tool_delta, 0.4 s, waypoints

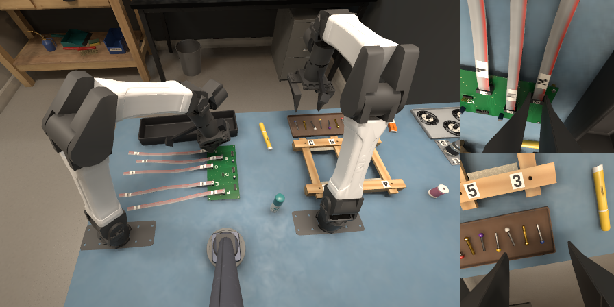R 258 514 507, -2 100 -4, -100 -2 -8, 75. L -69 607 408, 34 94 1, -7 1 100, 17. Camera 632, 0 84 54, 100 0 0

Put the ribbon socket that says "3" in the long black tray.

L490503480499500500490
